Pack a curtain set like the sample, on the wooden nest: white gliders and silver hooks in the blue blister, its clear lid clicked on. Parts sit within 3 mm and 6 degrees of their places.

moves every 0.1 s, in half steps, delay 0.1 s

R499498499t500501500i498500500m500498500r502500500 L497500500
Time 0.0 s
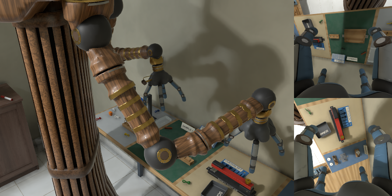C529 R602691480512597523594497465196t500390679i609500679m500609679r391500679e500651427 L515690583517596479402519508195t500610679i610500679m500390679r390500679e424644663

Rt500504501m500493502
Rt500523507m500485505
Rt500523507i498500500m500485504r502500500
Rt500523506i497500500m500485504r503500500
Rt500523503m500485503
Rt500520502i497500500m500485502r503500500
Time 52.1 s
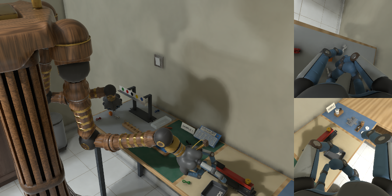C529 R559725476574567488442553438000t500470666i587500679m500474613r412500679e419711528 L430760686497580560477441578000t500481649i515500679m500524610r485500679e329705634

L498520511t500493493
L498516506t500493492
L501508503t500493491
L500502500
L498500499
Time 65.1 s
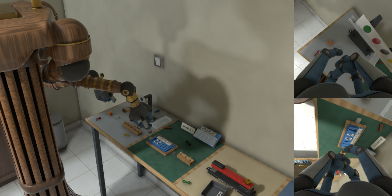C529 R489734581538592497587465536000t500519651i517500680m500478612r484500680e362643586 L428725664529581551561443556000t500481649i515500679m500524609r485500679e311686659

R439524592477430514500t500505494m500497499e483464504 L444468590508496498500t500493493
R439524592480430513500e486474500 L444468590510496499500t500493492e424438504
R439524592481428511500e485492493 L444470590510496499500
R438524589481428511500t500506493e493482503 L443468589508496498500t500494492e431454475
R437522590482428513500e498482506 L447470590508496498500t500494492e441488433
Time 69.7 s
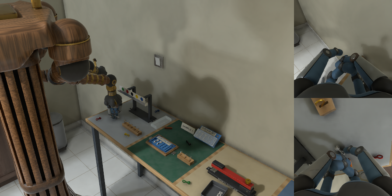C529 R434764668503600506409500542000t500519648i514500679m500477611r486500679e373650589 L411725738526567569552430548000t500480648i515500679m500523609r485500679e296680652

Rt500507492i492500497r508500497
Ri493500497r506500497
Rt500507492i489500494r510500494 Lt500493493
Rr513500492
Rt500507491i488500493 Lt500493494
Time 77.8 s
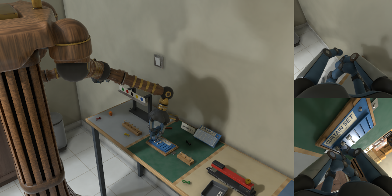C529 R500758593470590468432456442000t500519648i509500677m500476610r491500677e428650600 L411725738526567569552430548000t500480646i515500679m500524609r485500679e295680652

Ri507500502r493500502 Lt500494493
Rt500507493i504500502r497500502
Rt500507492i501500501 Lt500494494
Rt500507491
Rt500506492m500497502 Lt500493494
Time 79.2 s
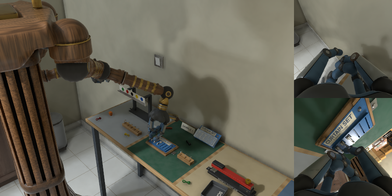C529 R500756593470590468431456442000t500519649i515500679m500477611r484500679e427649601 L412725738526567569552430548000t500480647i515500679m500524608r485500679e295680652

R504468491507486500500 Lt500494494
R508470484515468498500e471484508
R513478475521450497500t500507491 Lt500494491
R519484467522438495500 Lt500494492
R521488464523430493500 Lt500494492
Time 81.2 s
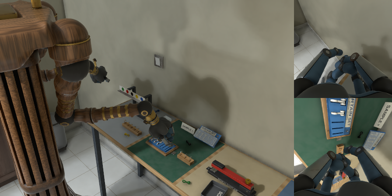C529 R524744561553583514584445506000t500519649i515500679m500477611r485500679e383693554 L411725737526567569552430548000t500480647i515500679m500524608r485500679e296680652

R519508467475444465500e476500485 Lt500494493
R521514471476452468500e486504484 Lt500494494
R524522477480464473500t500507491e497506486
R519524486487478482500e503504495 Lt500494491
R512520496494492494500e507498507 Lt500494492
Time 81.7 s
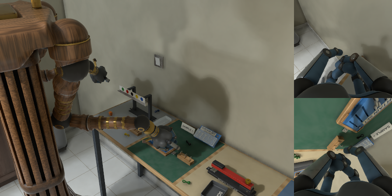C529 R531749555566571523556432547000t500519648i515500679m500476610r485500679e381694550 L411725737526567569552430548000t500480647i515500679m500523609r485500679e296680652

R507510500498498499500t500507492e507496512 Lt500494492
R500504500t500507493 Lt500494492
Rt500507493
Rt500507492 Lt500494492
Rt500507491 Lt500494493
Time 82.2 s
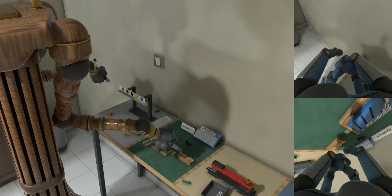C529 R532750555567571523555432548000t500519649i515500679m500477611r485500679e382694551 L411725738526567569552430548000t500480647i515500679m500524608r485500679e296680652

Lt500494494
Lt500494494
Rt500507491m500498502
Lt500494491
R503504499 Lt500494492
R507510500t500507492e509496515 Lt500494492
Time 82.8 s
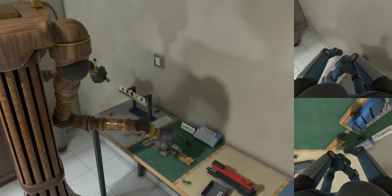C529 R532751555567571523556432548000t500519648i515500679m500476610r485500679e382694551 L411725738526567569552430548000t500480646i515500679m500524608r485500679e296680652

R513518501t500507493e518492528 Lt500494491
R517526504t500507493e523490534 Lt500494492
R517524504e524490530
R512520503t500506492e519492522 Lt500494493
R509516501e514492519 Lt500494494
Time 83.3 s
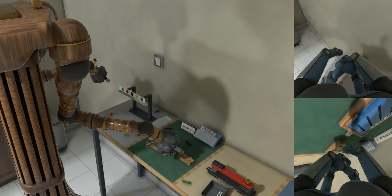C529 R536757557566571523556432548000t500520649i515500679m500477610r485500679e388692558 L412725738526567569552430548000t500480647i515500679m500524608r485500679e296680652

R506510499t500506492e511492519 Lt500494494
R504504498t500506491e507492514
Rt500507491e503496507 Lt500494491
Lt500494492
Rt500507493 Lt500494492
Ri494500499r504500500 Lt500494492
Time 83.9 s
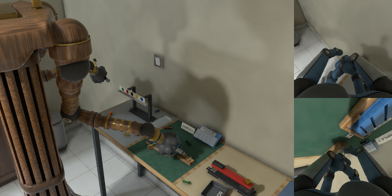C529 R537758557567571523556432548000t500519649i515500679m500476610r485500679e390691561 L411725738526567569552430548000t500480647i515500679m500524608r485500679e296680652

Rt500507493i492500498r508500498
Rt500507492i492500497r509500497 Lt500494492
Rt500506491i494500497r507500496 Lt500494493
Rt500506492r505499498 Lt500494494
Rt500506492i494499497r506499497 Lt500494494
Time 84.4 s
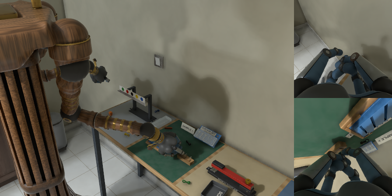C529 R537758557567571523556432548000t500520648i508500677m500477610r492500677e390691561 L411725738526567569552430548000t500480648i515500679m500524608r485500679e296680652

Rt500506491i492499496r508499496
Ri491499495r510499494 Lt500494491
Rt500507492i491500495r511500493 Lt500494492
Ri491500495r510501493 Lt500494492
Rt500507493i491501495r510502493 Lt500494491
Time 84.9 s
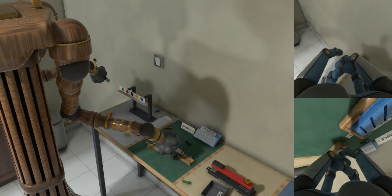C529 R537758557566571523556432548000t500519648i506499676m500476610r494499676e390691561 L411725738526567569552430548000t500480647i515500679m500524608r485500679e296680652

Lt500494492
hold
Lt500494493
R499494497t500506492i500499500r501499500 Lt500494494
R499484497i501498500 Lt500494494
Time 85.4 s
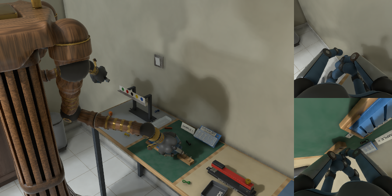C529 R537758557566571523556432548000t500520648i505501676m500477610r494500676e390691561 L411725738526567569552430548000t500480647i515500679m500524608r485500679e296680652

R499472497t500506491r502499499
R498460499499500502500i499499498r504500497 Lt500494491
R490460508494498513500i497500498r505501496 Lt500494492
R485468516487498525500t500507493i496501498r505501496 Lt500494492
R487480513489498521500 Lt500494492
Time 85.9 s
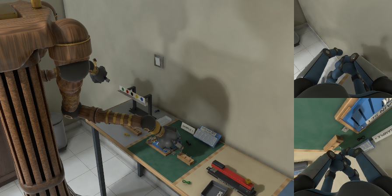C529 R535749559559578520561440552000t500519648i507499676m500476609r495500675e393686568 L411725737526567570552429548000t500480647i515500679m500524608r485500679e296680652

R495492504495500511500
R498498499 Lt500494493
hold
Lt500494494
Lt500494494
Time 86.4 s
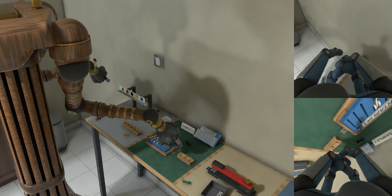C529 R534748560555581518564444553000t500520648i506500676m500477610r494500675e395685570 L411725737526567569552429548000t500480648i515500679m500524608r485500679e296680652

Lt500494493
R500500500 Lt500494492
hold
R499500497 Lt500494492
Lt500494491
Lt500494492
R494498501497500505500
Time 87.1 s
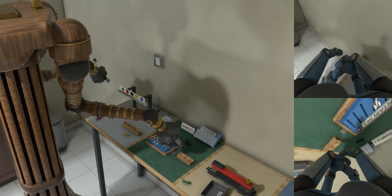C529 R534748560555581518564444553000t500519649i506500676m500477610r494500675e395685570 L411725738526567569552430548000t500480646i515500679m500524608r485500679e296680652

R482496517489498524500 Lt500494493
R473492530480496542500 Lt500494494
R471490534476496549500e573454564 Lt500494494
R472492532477496551500e579454558
R471496531478494553500e582460546 Lt500494492
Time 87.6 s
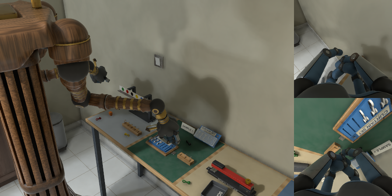C529 R527748566527596506575475561000t500520648i506500676m500477610r494500675e409676583 L411725738526567569552430548000t500480648i515500679m500524608r485500679e296680652

R473502528480496549500e578466534
R479512522484496540500e567476522
R486522515489498528500 Lt500494491
R491524506 Lt500494492
R497518501500500504500
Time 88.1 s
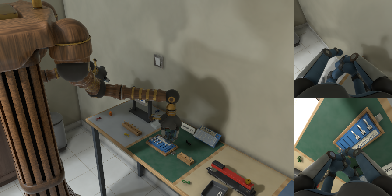C529 R521752573492599492575512565000t500519649i506500676m500477610r494500675e424671588 L412725738526567569552430548000t500480646i515500679m500524608r485500679e295680652

R498510499 Lt500494493
Lt500494494
Lt500494494
hold
Lt500494492
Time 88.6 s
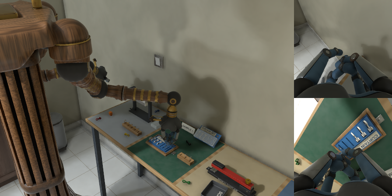C529 R521754573491599492575512565000t500520649i506500676m500477610r494500675e424671587 L411725738526567569552430548000t500480647i515500679m500524608r485500679e295680652

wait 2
Lt500494491
Lt500494492
R499502497498498503500
R499506497497498508500 Lt500494493
R499512497497500508500 Lt500494494
R501516498498500506500 Lt500494494
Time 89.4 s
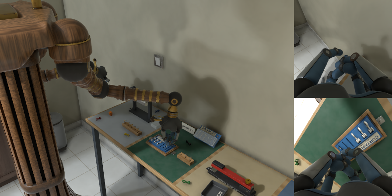C529 R520755573486599490574517565000t500520648i506500676m500477610r494500675e427671587 L411725738526567569552430548000t500480648i515500679m500524607r485500679e295680652

R499514497500500504500
R499508497 Lt500494492
R499504497497500505500
R499502497491500511500
R501500498489500514500 Lt500494492
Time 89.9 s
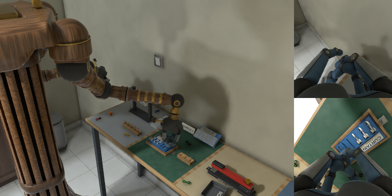C529 R520758573480597486573524564000t500520649i506500676m500476609r494500675e432672586 L411725738526567569552429548000t500480647i515500679m500524608r485500679e295680652

R503500499488500516500
R501500498491500511500
Lt500494493
Lt500494494
Lt500494494
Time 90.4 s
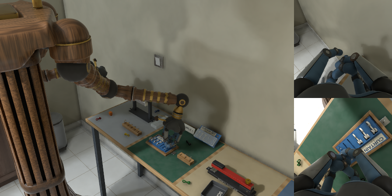C529 R520758572473594480571533562000t500520648i506500676m500477610r494500675e437671586 L412725738526567569552430548000t500480648i515500679m500524607r485500679e295680652

R498498499
Lt500494492
Ri505500501r493500503 Lm500502503
Ri506500501r493500502
Rt500506493i506500501r494500501 Lt500494492
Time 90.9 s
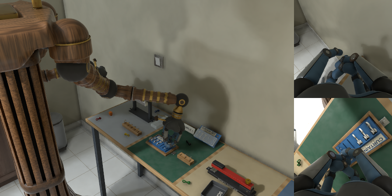C529 R520758573473594480571533562000t500520649i509500676m500476609r490500677e437671586 L412725738526567569552430548000t500480647i515500679m500524608r485500679e295680652

Ri507500502r493500502
Ri504500502r496500502
Rt500506492 Lt500494493
Rt500506492r500500501 Lt500494494
Lt500494494
Rt500506491 Lm500501504
Rt500507491 Lt500494492
hold
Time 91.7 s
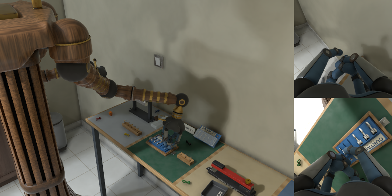C529 R520758573473594480571533562000t500519648i515500679m500476609r485500679e437671586 L411725738526567569552430548000t500480647i515500679m500524607r485500679e295680652

Rt500506493
Lt500494492
Rt500507493
R499494497
R499486497t500507491 Lt500494493
R500476496502500497500t500506492e494488510 Lt500494494
R502468489504500491500t500506492m500498502 Lt500494494
R506468480509502479500t500506491
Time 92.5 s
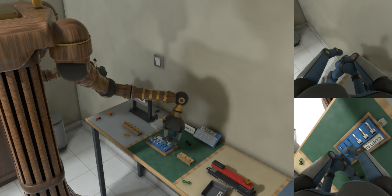C529 R521753572476595482572530563000t500520647i515500679m500477609r485500679e435669588 L412725738526567569552430548000t500480648i515500679m500523608r485500679e295680652

R509476470514502466500 Lt500494492
R513484461520502458500t500506492 Lm500502503
R514486456520502454500m500498503e418526480
R515488455521504452500t500506493 Lt500494492
R516488456524504451500t500507494
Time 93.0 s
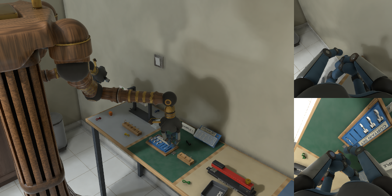C529 R526748563515599499577488562000t500519648i515500679m500476609r485500679e413676583 L411725738526567569552430548000t500480647i515500679m500524607r485500679e295680652

R517490454524502451500t500507493
R516492456523502453500t500507491m500498503 Lt500494493
R516496456525504454500t500506492 Lt500494494
R518502457526502452500t500506492 Lt500494494
R519512462521502459500t500506492 Lm500501504
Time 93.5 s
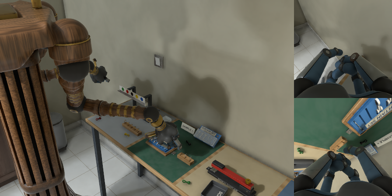C529 R532746552557580519563442552000t500520647i515500679m500477609r485500679e393686569 L411725738526567569552430548000t500480648i515500679m500523608r485500679e296680652

R520522472518502469500m500498503e474520462 Lt500494492
R518526487513500480500e497506491 Lt500495493
R512524496e510498506 Lt500495493m500502503
R507516500t500507493e509496508 Lt500495492
Rt500507494e504496505 Lt500494492
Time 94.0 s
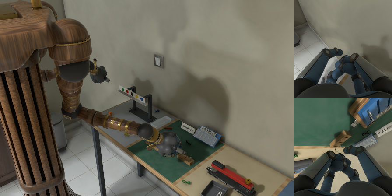C529 R537751549569567526552428546000t500519648i515500679m500476609r485500679e392689564 L412725738526567569552430548000t500480647i515500679m500524607r485500679e296680652

Rt500507493
Rt500506492 Lt500494493
Lt500494494m500501504
Rt500506492 Lt500494494
Rt500506492
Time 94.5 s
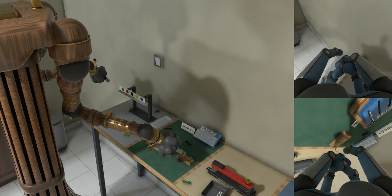C529 R537751549569567526553429546000t500520648i515500679m500477609r485500679e392688565 L411725738526567569552430548000t500480648i515500679m500523607r485500679e296680652

Lt500494492
Rm500498503 Lt500495493
R501504498 Lt500495493
R507510500501500498500t500507493 Lt500495492
R513516501t500507494 Lt500494492
R515522503t500507493
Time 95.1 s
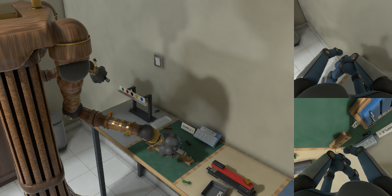C529 R539753549570567526552428546000t500520649i515500679m500477609r485500679e393689564 L411725738526567569552430548000t500480646i515500679m500524607r485500679e296680652

R515524503t500506492 Lt500494493
R513520501 Lt500494494
R511514502 Lt500494494
R506510502t500506492
R503506499t500506491 Lt500495492
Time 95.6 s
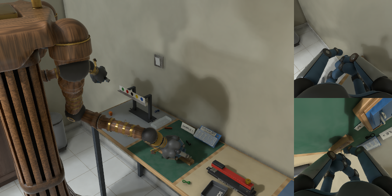C529 R543758551570567526552428546000t500520648i515500679m500476609r485500679e396691562 L411725738526567569552430548000t500480648i515500679m500523607r485500679e296680652

Rt500506492 Lt500495493
Lt500495492
Rt500507494 Lt500494492
Rt500507494i494500499r506500499
Ri493500498r508500497 Lt500494493
Rt500506492i492500498r509500497 Lt500494494
Ri494500497
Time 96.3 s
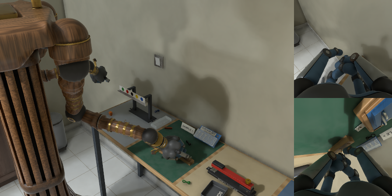C529 R543759551570567526552428546000t500520649i510500677m500477609r491500678e396692562 L411725738526567569552430548000t500479647i515500679m500524607r485500679e296680652

Ri496500498 Lt500494494
Rt500506491i494500497r504500497 Lt500494493
Ri493500497r506500496 Lt500495492
Rt500506492i492500496r506500495 Lt500495493
Ri491500496r508500495 Lt500495492
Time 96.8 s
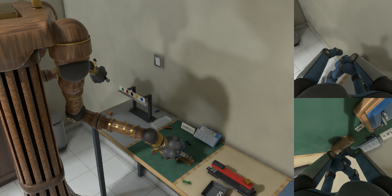C529 R543759551570567526552428546000t500520647i506500676m500476609r493500676e396692562 L411725738526567569552430548000t500479647i515500679m500523607r485500679e296680652

Rt500507494 Lt500494492
Rr510500494
Lt500494493
Lt500494494
hold
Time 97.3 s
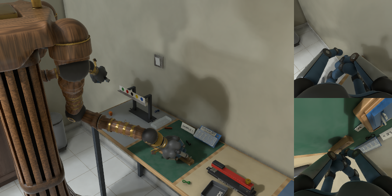C529 R543759551569567526552428546000t500520649i504500676m500477609r493500676e396692562 L411725738526567569552430548000t500480647i515500679m500524607r485500679e296680652

R499492497 Lt500494494
R499484497 Lt500494493
R498472499499500502500 Lt500495492
R497460501498500503500 Lt500495493
R488460511494500513500 Lt500495492
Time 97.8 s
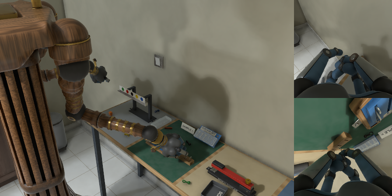C529 R542753551569568526553429547000t500520650i504500676m500476609r494500676e396690565 L411725738526567569552430548000t500479647i515500679m500523607r485500679e296680652

R476466527489498524500 Lt500494492
R479476522489498521500
R490490508 Lt500494493
R498498499 Lt500494494
hold
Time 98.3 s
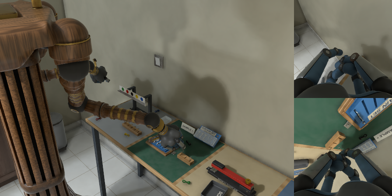C529 R538748555559578521561440551000t500520649i504500676m500477609r494500676e399684573 L412725738526567569552430548000t500480647i515500679m500524607r485500679e296680652

Lt500494494
Lt500494493
R493498507498500506500 Lt500495492
R473494530488498526500 Lt500495493
R457492548480496542500 Lt500495492
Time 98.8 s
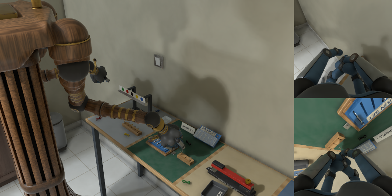C529 R535748558552583519565447554000t500520650i504500676m500476609r494500676e400681576 L411725737526567570552429548000t500479647i515500679m500523607r485500679e296680652

R452490552477496547500 Lt500494492
R452492552478494550500e551440561
R452496552478494553500 Lt500494493
R457502548479494548500 Lt500494494
R466514538482496539500
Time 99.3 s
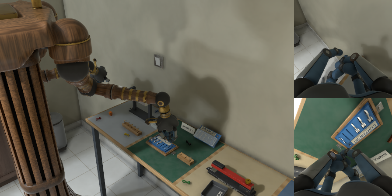C529 R521748573509600501576492564000t500520649i504500676m500477609r494500676e413667590 L412725738526567569552430548000t500479647i515500679m500524606r485500679e296680652

R474526526489498528500 Lt500494494
R485526512495498516500 Lt500494493
R494518501 Lt500495492
R498508499 Lt500495493
R498502499 Lt500495492
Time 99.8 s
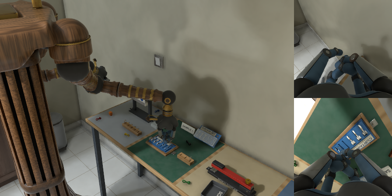C529 R517753576496600496576506565000t500520649i504500676m500477609r494500676e418666591 L411725737526567569552430548000t500479647i515500679m500523607r485500679e295680652

Lt500494492
hold
Lt500494493
Lt500494494
hold
Lt500494494
R499500497501500503500 Lt500494493
R501504498497496508500 Lt500495492
R503510499494494513500 Lt500495493
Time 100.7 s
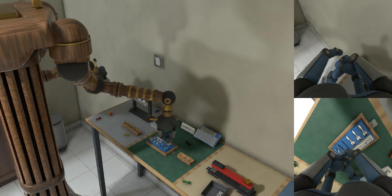C529 R517754576494600496575507566000t500520649i504500676m500477609r494500676e420666591 L411725738526567569552430548000t500479648i515500679m500523607r485500679e295680652

R501514498494496513500e534496503 Lt500495492
R499516497496496509500 Lt500494492
R498512499500498504500
R499506497498500503500 Lt500494493
R499502497493500507500 Lt500495494
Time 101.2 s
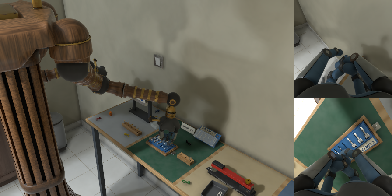C529 R517757577485599491572517568000t500520649i504500676m500477609r494500676e426666591 L412725738526567569552430548000t500479646i515500679m500524607r485500679e295680652

R501500498490500512500
R501500498489500514500 Lt500494494
R501500498490500512500
Lt500494492
Lt500495493
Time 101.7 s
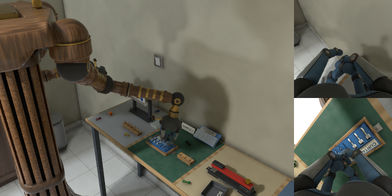C529 R517758577475595482569530566000t500520649i504500676m500477609r494500676e433666590 L412725738526567569552430548000t500479648i515500679m500523607r485500679e295680652

Lt500495493
Lt500495492
hold
Lt500494493
Rt500506492i507500502m500498503r494500501
Ri506500501 Lt500494494
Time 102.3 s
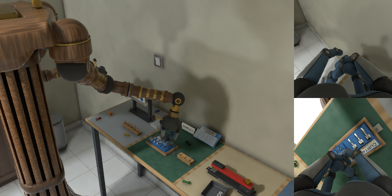C529 R517758576475595482569530566000t500520649i504500676m500476608r494500676e433666590 L412725738526567569552430548000t500480647i515500679m500524606r485500679e295680652

Rt500506492i506500501r494500501 Lt500494494
Ri508500502r492500502
Rt500506492i506500502r496500502 Lt500495492
Lt500495493
Rt500506492i501500501 Lt500495492
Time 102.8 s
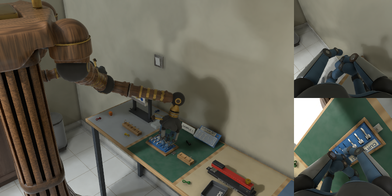C529 R517758576475595482569530566000t500520648i514500679m500477609r485500678e433666590 L411725738526567569552430548000t500479647i515500679m500523607r485500679e295680652

Rt500506492 Lt500494492
Rt500506491
Rt500506492 Lt500494493
Rt500506493 Lt500495494
hold
Rt500506494 Lt500494494
R499496497t500506493
R499490497t500506491 Lt500494492
